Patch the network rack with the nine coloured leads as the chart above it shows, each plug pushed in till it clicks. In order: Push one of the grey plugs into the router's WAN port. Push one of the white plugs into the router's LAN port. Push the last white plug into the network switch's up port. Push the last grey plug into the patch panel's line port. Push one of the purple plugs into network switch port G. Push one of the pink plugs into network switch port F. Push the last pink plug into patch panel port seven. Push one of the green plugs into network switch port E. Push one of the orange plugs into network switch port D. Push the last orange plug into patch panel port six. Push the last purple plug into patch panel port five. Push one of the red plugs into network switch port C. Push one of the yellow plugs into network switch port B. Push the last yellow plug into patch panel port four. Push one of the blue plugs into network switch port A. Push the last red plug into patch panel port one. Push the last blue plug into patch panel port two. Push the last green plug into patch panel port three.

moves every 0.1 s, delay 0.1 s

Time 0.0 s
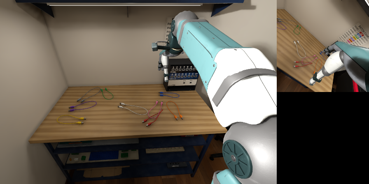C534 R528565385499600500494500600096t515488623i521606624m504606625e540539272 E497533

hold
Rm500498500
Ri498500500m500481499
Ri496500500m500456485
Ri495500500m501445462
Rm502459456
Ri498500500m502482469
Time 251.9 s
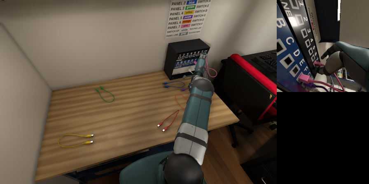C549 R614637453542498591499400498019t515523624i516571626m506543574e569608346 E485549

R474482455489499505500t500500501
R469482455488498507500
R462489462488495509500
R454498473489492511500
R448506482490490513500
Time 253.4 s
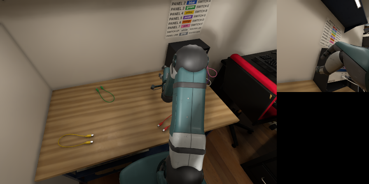C549 R536648425479552583538426556019t515523625i516571626m506543574e539561333 E485549

R444518502491490511500
R445518501490491511500
R445518501490491511500
R445518501490492510500
R445518501490492510500
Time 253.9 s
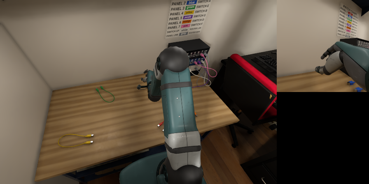C549 R506658425454558567541446574019t515523625i516571626m506543574e527564335 E485549

R445517501489493509500
R445518501489493508500
R445518501489494508500
R445519501488494508500
R445518501488495507500
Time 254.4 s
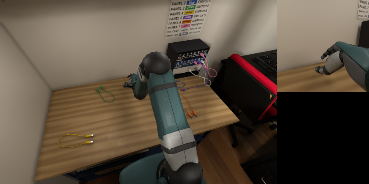C549 R475669426436560548537470588019t515523625i516571626m506543574e514569336 E485549

R445518501488495507500
R448517501488496506500
R452516501489497505500
R460513501491498504500
R471510501494498503500
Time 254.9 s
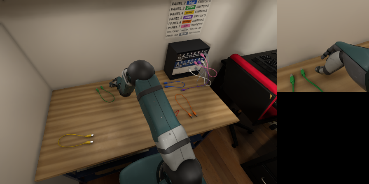C549 R447678426426561529533494594019t515523625i516571626m506543574e501578337 E485549

R482506500496499502500
hold
hold
R501499501
hold
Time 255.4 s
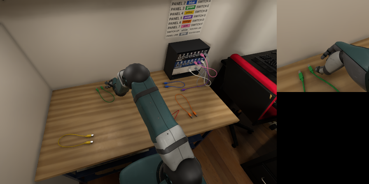C549 R440681425424560525532500595019t515523625i516571626m506543574e497581337 E485549

R497501500t500501500
R491503499500499500500
R485505499500498500500
R480507499500497500500
R480509499500497500500
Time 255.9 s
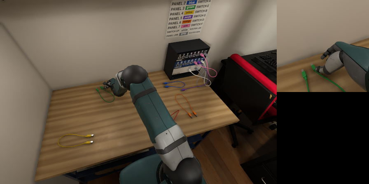C549 R435682425424560524530500596018t515524625i516571626m506543574e496583338 E485549

R485512499500498500500
R490512500500498500500
R495511499
R499506500
R500503500
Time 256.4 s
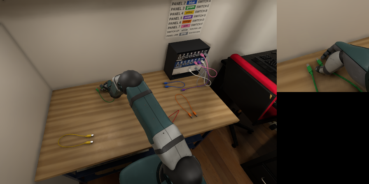C549 R429688425423561521527500596018t515524625i516571626m506543574e492590338 E485549

hold
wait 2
Rt500506500i500494500
R500500500
Rt500506500i500494500
R501500501t499505500i500494500
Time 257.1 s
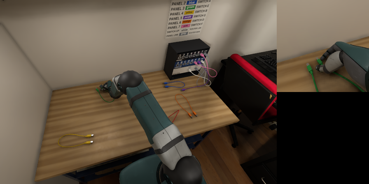C549 R429688425423561521526500596011t516529625i516566626m506543574e492590339 E485549

Rt499505500i500494500
Rt499506500i500494500
Rt499506499i500493499
R500500500t499503499i500496499
Rt500504498i501496498m500500498
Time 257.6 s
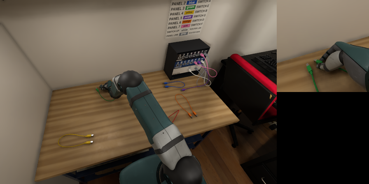C549 R429688425423561521527500596002t516534625i516559626m506543574e492590339 E485549

Rm500500497
Rt500506499i501495499m500500497
Rm500500497
Rm500500497
hold
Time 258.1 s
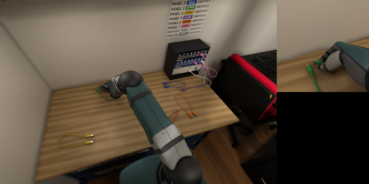C549 R429688425423561521527500596001t516535625i516558626m506544570e492590339 E485549

hold
hold
hold
hold
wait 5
R501498499501500500500t501506498i501493498m500500498
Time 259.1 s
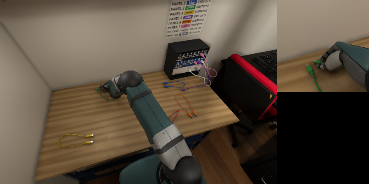C549 R429688425423561521527500596001t516535625i516558626m506544569e492590339 E485549

R504487497502499499500
R508473493504499498500m500500498
R517460485509497497500m500500498
R526454476515496494500t501507498
R533455469519495492500t501509497i501492497m500501498
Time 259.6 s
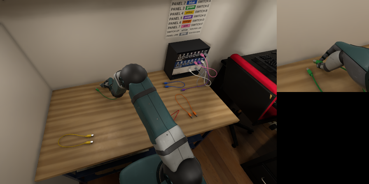C549 R435675420425561525523488597000t516535625i516557626m507544566e495580335 E485549

R537459465521496491500t500510497i501490497m500501498
R539463463522497490500t501511497i502489496m500501498
R541466464522498489500t501512496i502488495m500500498
R547471471522501489500t501513496i502487495
R553476478521505489500
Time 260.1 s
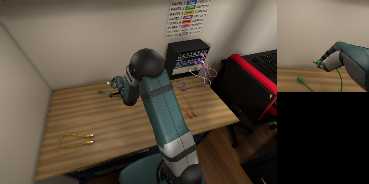C549 R458654403435560547512448584000t516536624i516557625m507545564e505559325 E485549

R558482487518508490500
R561486494516510490500
R562490501515512490500
R563493506513513490500
R563496509511514491500
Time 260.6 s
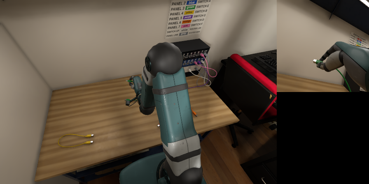C549 R490645399457552574512422562000t516536624i516557625m507545563e517554324 E485549

R564498512510515491500
R565500515509515491500
R565501516508515491500
R565501516508515491500
R564501517507515490500
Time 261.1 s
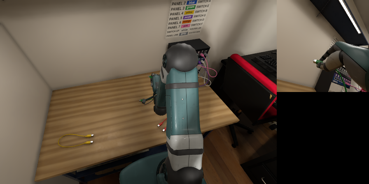C549 R525644406488543590512411544000t516536625i516557625m507545563e530559331 E485549

R565501517506515490500
R566501516506515491500
R566501515505515491500
R566501515504515491500
R566501514504514491500
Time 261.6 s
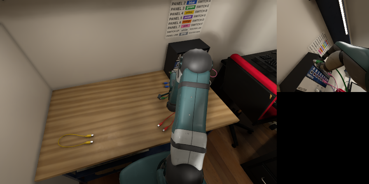C549 R560644415519532593506405532000t516535625i516557625m507545563e546566336 E485549

R566501513503514492500
R567501511502513495500
R565503511502511497500
R555509523505508496500
R543515538509505496500
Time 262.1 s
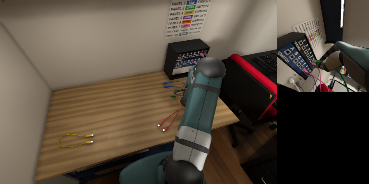C549 R594644423543524587502403525000t516535625i516557625m507545563e561575338 E485549

R527518546510501496500
R512518546509499496500
R502514537507498497500
R498511527504498498500
R498506514502499499500
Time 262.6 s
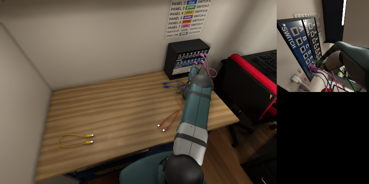C549 R604652445544507590495401510000t516535625i516557625m507545563e566602347 E485549

R499502504
Rt501512496i502489496
Rt500508498i501493498
Rt500506498i501494498
Rm500500501
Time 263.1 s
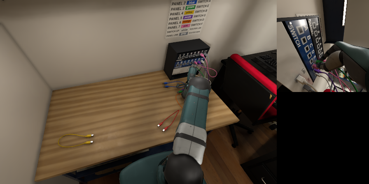C549 R603653448544505590494401509001t517535625i516557626m507545563e565606348 E485549

hold
Rm500500502
hold
R500500502500499501500
R500500504
R499501506
R499501505
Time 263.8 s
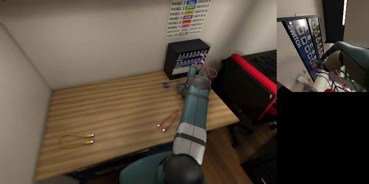C549 R603653449543506590495400508001t517535625i516557625m507545565e565607348 E485549

R500500504
R500498504
R500498503
R501498503
R502498502
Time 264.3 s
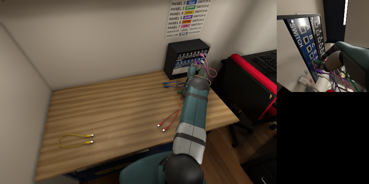C549 R603652451543506590495400509001t516535625i516557625m507545565e565608348 E485549

R502499502t501509498i501493498
R501499502t501510497i501492497m500500499
R500500502t501509498i501493498
R499501502t502510497i501491497m500500498
R498502502500499501500t503511497i502490497
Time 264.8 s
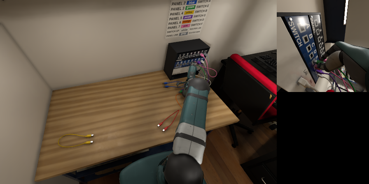C549 R604652452543506590495400509001t514535624i516557625m507545564e565608348 E485549

R498503502t503512496i502488496
R497503502499500500500t502513496i502487496
R497504502498500500500i502486495
R497503503t502513496
R497503503
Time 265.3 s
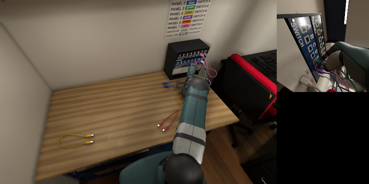C549 R603653452542507590496401510000t515536624i516558626m507545563e565609349 E485549

hold
R498502503
hold
hold
hold
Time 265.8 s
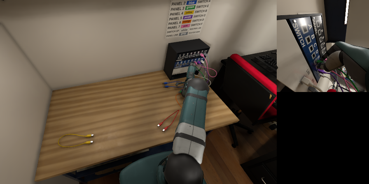C549 R603653453542507591496401510000t515536624i516558626m507545563e565609349 E485549

hold
R499502501t503516494i503483493
Rt504527488i505473487m500500501
Rt505533484i507467482
Rm499500500
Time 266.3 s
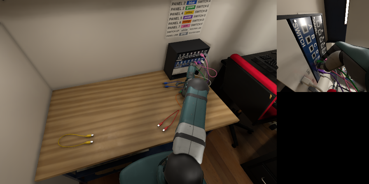C549 R603653453542507590496401510000t516536624i516557625m507545563e565609349 E485549

R499502502m500500499
R498502504499499501500
R498503505t504532484
R497504507498499500500
R496505508
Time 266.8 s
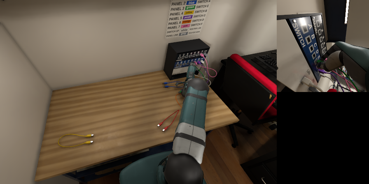C549 R603653453541508591497401510000t516537624i516557625m507545563e565609349 E485549

R496505509498499500500
R495505510
R495505510
R495505508
hold
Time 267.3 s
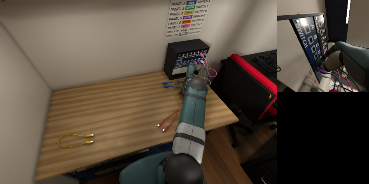C549 R602653455541508591496401511000t516537624i516558626m507545563e564610350 E485549

R497503505499499500500
R499501501500500500500
Rt504532484
R498501502
R498501502
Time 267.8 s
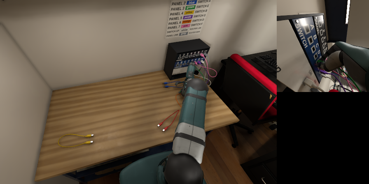C549 R602653454541508591496401510000t516537624i516557626m507545563e564610349 E485549

R499501502
R500500501500500500500
hold
hold
hold
R500500500
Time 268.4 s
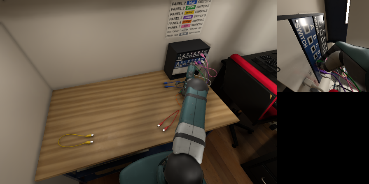C549 R602653454541508591496401510000t516537624i516557625m507545563e564610349 E485549

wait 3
Rt503531485i507469483
Rt501516494i503484494
Rt500499500i500501500
Rt500498500i500502500
Rt500496500i499504500
Rt499491500i499509500m500499503
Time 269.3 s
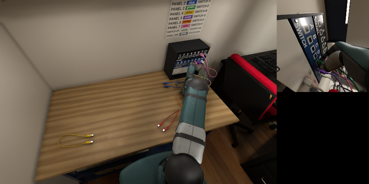C549 R602653454541508591496401510003t516534624i516560626m507545563e564610349 E485549

Rt499490500i499509500m500500504
R499500500t499494500i499505500m500497506
Ri500501500m499499507
Rt500501500m499500504
Rm500501504
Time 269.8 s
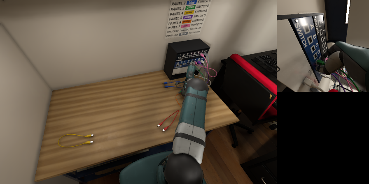C549 R602653454541508591496401510014t515526624i515568626m506542570e564609349 E485549

R496499494
R490498484499500500500
R484493471496499502500m500501502
R478486458492499503500
R475481452486500503500
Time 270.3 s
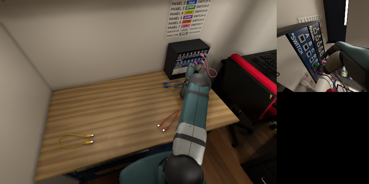C549 R597652444540513591498401515014t515527624i515568626m507543574e563601347 E485549

R475481452481500503500
R478487458476501500500
R484494465470502495500
R488500472467502492500
R490503477466500490500
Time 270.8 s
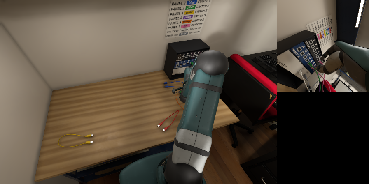C549 R586646421544549575497417555014t515527624i515568626m507544574e556565333 E485549

R492506481466497489500
R493507483467495489500
R494507484467493489500
R495508485468491490500
R496509487468489490500
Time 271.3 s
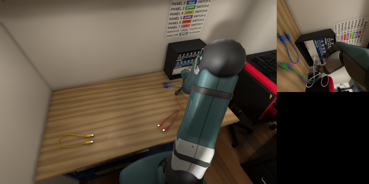C549 R582651410553574540477467592014t515527624i515568626m507544574e549548316 E485549

R496510488469487491500
R495511487469485492500
R495511487470484493500
R496512487471483495500
R497512487471482496500
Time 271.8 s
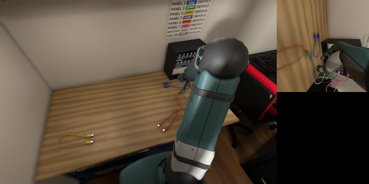C549 R581657402560579511451526583014t515527624i515568626m507544574e547545312 E485549

R497512487471480498500
R497512487472479500500
R497513486473479502500
R498514486473479504500
R498514486474478506500
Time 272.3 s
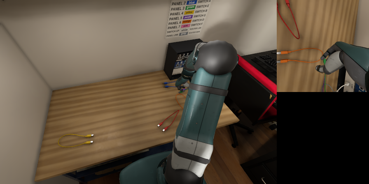C549 R579664393561579493427559535014t515527624i515568626m507544574e549551321 E485549

R498514486475478508500
R498514486475478510500
R498515486476479512500
R499516486476480514500
R498516486477480516500
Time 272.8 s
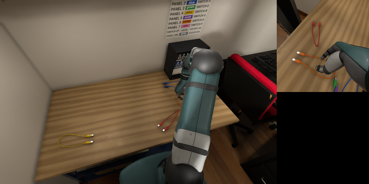C549 R578671385552583480415547474014t515527624i515568626m507544574e553565334 E485549

R498516487479482517500
R498515488481485517500
R498513491484489514500
R498510493488492511500
R499507496493495507500
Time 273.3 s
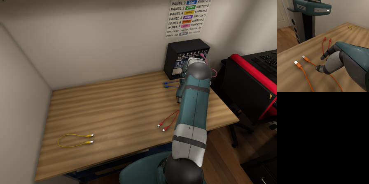C549 R576679378535586463420506440014t515527624i515568626m507544574e557585345 E485549

hold
hold
hold
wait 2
R500500499
R501500499
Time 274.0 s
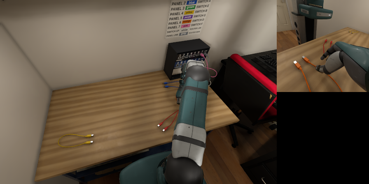C549 R576680378532586460422500438014t515527624i515568626m507544574e557590346 E485549

R501500500500500500500
hold
hold
R503501495500501500500
R507503490500502500500
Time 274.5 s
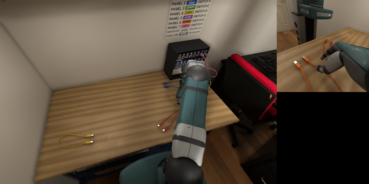C549 R576680377532586460422500438014t515527624i515568626m507544574e558590346 E485549

R511504486500504500500
R512505484500504500500
R512506483500504500500
R511507483500504500500
R509510487500504500500
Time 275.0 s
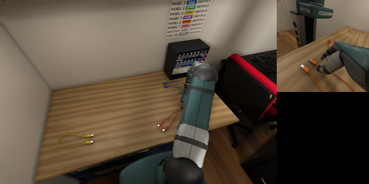C549 R582683369529586458417500444014t515527624i515568626m507544574e562587344 E485549

R506511491
R503510495500501500500
R501508498
hold
hold
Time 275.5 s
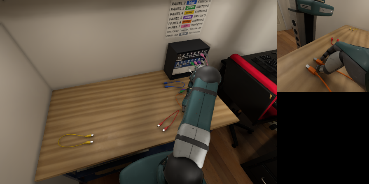C549 R585688365527586457416500446014t515527624i515568626m507544574e565588343 E485549

R500500500
hold
Rt500505500i500493500
hold
Ri501493500
Rt500504500i501493500
Rt500504500i501493500
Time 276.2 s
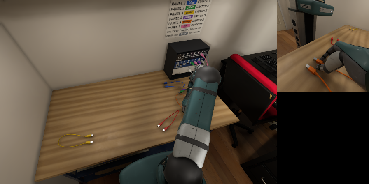C549 R585688365527586457416500446006t515531624i515561626m507544574e565588343 E485549

Rt500504500i501493499
Rt500501500i501496499
R500499500500501499500t500505498i501493497m500500498
R500493500501505494500t500507497i501493497m500500497
R499486500502510488500t501509498i501492498m500500497
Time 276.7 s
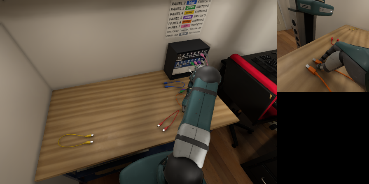C549 R585688365528586457415501447003t515532625i516556626m507544574e565588343 E485549

R499483499504516482500m500500497
R499483500507522477500m500500497
R499486500508525477500t501507498m500500497
R500489500508526478500m500500497
R501493500509528480500
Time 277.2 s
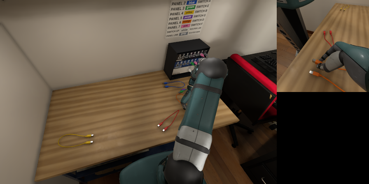C549 R584680365542578453409536478001t515534625i516556626m507544569e562573337 E485549

R502496500509529482500m500500497
R502497500510530483500
R503497500511530485500
R503497499511530486500
R503498499512531488500
